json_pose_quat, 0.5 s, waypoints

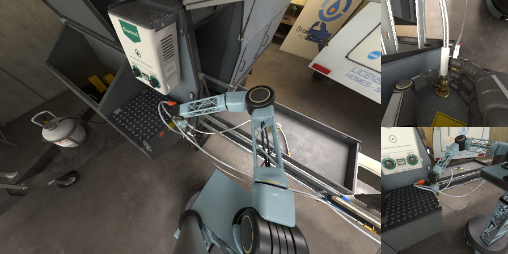R 427 611 945, 34 0 -94, -94 -2 -34, 24, tips 0 -25 175, 30 21 177, 0 22 178, -30 24 178. Base. Camera -6 243 1855, 41 31 -86, 61 -80 0
{"arm": {"position": [0.427, 0.611, 0.945], "rotation": [0.120, -0.702, 0.691, -0.121], "gripper": 0.024, "thumb": [0.000, -0.025, 0.175], "index": [0.030, 0.021, 0.177], "middle": [0.000, 0.022, 0.178], "ring": [-0.030, 0.024, 0.178]}, "base": [0.000, 0.000, 0.000]}

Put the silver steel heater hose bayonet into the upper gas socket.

{"arm": {"position": [0.431, 0.595, 0.942], "rotation": [0.166, -0.705, 0.684, -0.088], "gripper": 0.027, "thumb": [0.000, -0.027, 0.176], "index": [0.030, 0.025, 0.178], "middle": [0.000, 0.026, 0.177], "ring": [-0.030, 0.025, 0.179]}}
